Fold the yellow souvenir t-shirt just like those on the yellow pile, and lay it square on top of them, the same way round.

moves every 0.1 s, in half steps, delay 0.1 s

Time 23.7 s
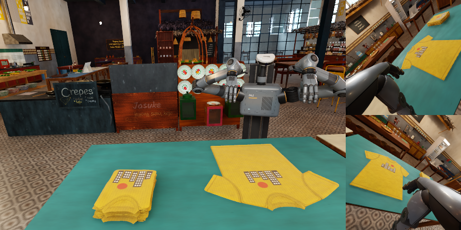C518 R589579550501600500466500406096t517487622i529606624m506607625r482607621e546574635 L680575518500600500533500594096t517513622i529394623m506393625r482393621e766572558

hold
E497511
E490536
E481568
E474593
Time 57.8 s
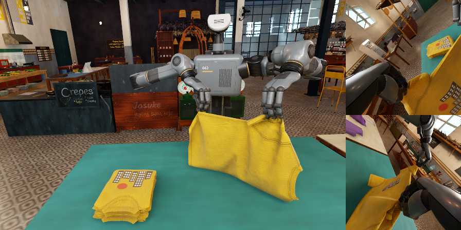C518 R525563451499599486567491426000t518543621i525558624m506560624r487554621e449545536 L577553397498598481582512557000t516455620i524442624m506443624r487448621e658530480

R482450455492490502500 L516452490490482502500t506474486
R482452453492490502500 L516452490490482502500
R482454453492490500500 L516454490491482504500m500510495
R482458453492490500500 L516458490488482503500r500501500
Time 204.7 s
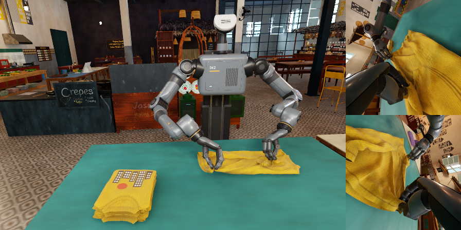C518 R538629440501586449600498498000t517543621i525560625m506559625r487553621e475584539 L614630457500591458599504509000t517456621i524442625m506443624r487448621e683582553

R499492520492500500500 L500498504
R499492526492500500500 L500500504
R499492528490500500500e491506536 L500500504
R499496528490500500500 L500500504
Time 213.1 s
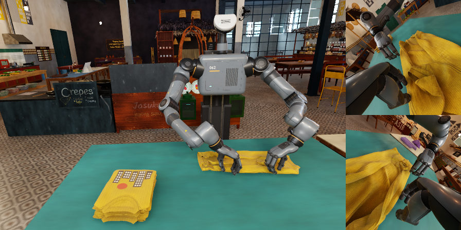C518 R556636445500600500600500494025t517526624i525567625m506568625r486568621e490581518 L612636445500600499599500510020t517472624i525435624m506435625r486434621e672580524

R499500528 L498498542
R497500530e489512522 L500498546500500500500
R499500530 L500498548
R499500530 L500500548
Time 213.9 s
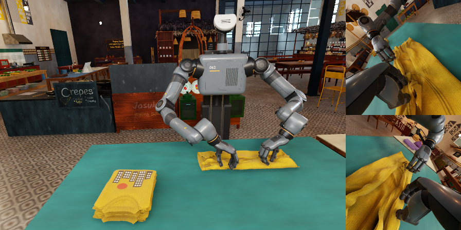C518 R556637457500600500600500494025t517526624i525568625m506568625r486568621e484584527 L612636464500600500599500510020t517472624i525435624m506435625r486434621e680580539

R501500528 L502500548
R499500528 L502502544
R497500524 L502502538
R495500522 L499500528
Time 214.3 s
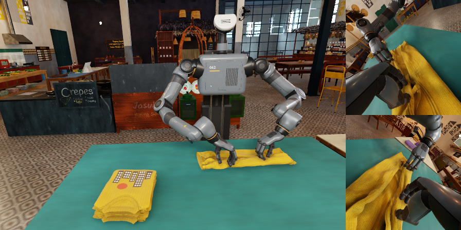C518 R556637464500600500600500494025t517526624i525568625m506568625r486568621e481585531 L612636474500600499599500510020t517472624i525435624m506435625r486434621e684579547

R493496520 L497498518
R489492520 L496492512
R485486519 L496486510
R481478519 L496478508
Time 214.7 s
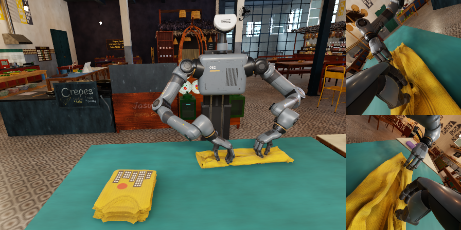C518 R555636468500600500600500494025t517526624i525568625m506568625r486568621e478585535 L612635479500600500599500510020t517472624i525435624m506435625r486434621e686578551

R479470521 L496472508
R477464521 L498468506
R475462519 L498466506
R475464515 L498466504
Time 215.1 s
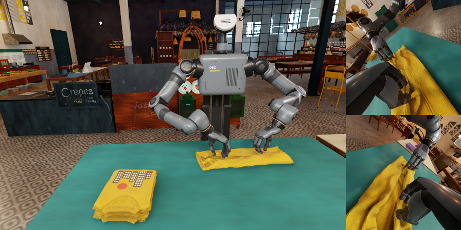C518 R550630473500600499600500494025t517526624i525568625m506568625r486568621e473583538 L611630480500600500599500510020t517472624i525435624m506435625r486434621e687576551

R477468513 L500468502
R482474509 L500474502
R488482506 L500482502
R494490502 L500492500
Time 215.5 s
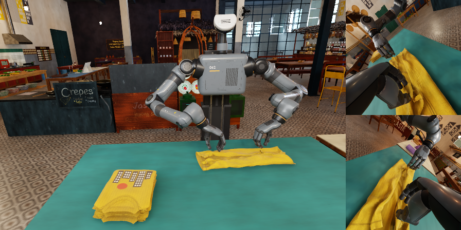C518 R545623476500600499600500494025t517526624i525568625m506568625r486568621e468579541 L611623481500600500599500510020t517472624i525435624m506435625r486434621e689574551

R498498500
L500500500
R500500500
R502500502t500499500i500501500m500501500r500501500 Lt500501500i500499500m500499500r500499500
R510500506 L502500498
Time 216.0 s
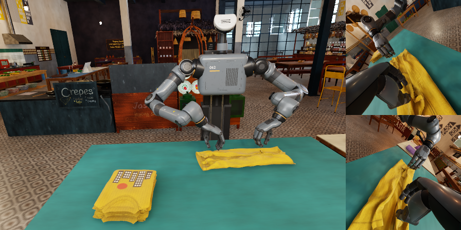C518 R544622476500600500600500494025t517526624i525568625m506568625r486568621e468579542 L611622481500600500599500510020t517472624i525435624m506435625r486434621e689574551

R524500509t500498500i500502500m500502500r500502500 L504500494t500502500i500498500m500498500r500498500
R539500514m500501500 L506500490500502500500t500502500i500498500m500498500r500498500
R551500520t500498500i500502500m500502500r500502500 L506500488t500502500i500498500m500498500r500498500
R561502524 L507500486500502500500t500504500i500496500m500496500r500497500
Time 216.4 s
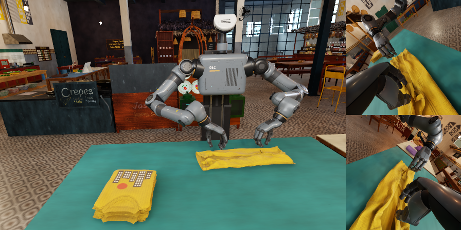C518 R549622478500600500600500494028t517524623i526569625m506569625r485570621e469580541 L612622480500600500600500510024t516474624i525433624m506433625r486432621e689574550

R567502525t500498500i500502500m500502500r500502500e529522487 L509500486t500502500i500498500m500498500r500498500
R567504527t500498500m500502500 L509502484500502500500t500505500i500495500m500495500r500495500
R565506527t500498500i500502500m500502500r500502500 L509504484t500502500i500498500m500498500r500498500
R563506523500500498500t500498500i500502500m500502500 L509504484500502500500t500506500i500495500m500495500r500495500
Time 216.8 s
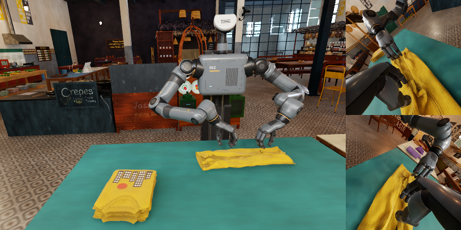C518 R564622483499600500600501494032t517523623i526571625m506571625r485572621e475584538 L613622477500600500600500508031t516477624i526429624m506429625r485429621e689574548

R561506522t500498500r500502500 L509504484500504500500t500502500i500499500m500499500r500499500
R559508522t500497500i500502500m500502500r500502500 L509504486t500506500i501495500m500494500r499494500
R557510520 L509504486500502500500t501502500i500499500m500498500r500498500
R555512520t500497500i500502500m500502500r500502500 L509504486500502500500t501506500i501494500m500494500r499494500
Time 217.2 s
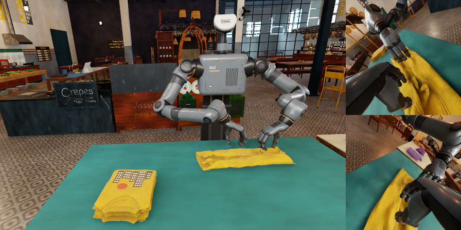C518 R577624488500600500600500494037t516520623i526573625m506574625r485574621e482587534 L615623473500600500600500506039t516481624i526425625m506425625r485425621e688574546

R553514518 L509506486500502500500
R551524516 L509512486t500504500
R547532514 L509518486
R541540512 L507522488
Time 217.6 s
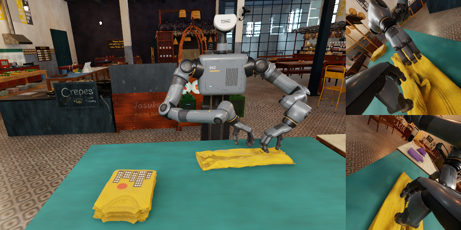C518 R589628492500600500600500494041t516518623i526575625m506575625r485576621e490591532 L618625470500600500600500505050t517487624i527420625m506419625r484419621e687574544

R532542511 L506524490
R524534509 L504520492
R516524505 L502512496
L502506498
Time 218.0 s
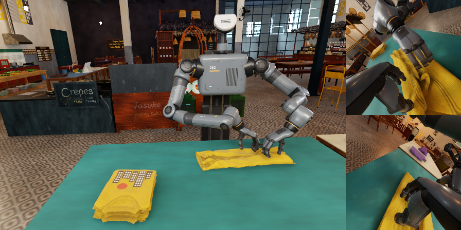C518 R596636494500600500600500494041t516518623i526575625m506575625r485576621e495594533 L619629468500600500600500505051t517487624i527420625m506419625r484419621e686575542

R502502502
hold
R500500500
hold
R500502500
R500504500
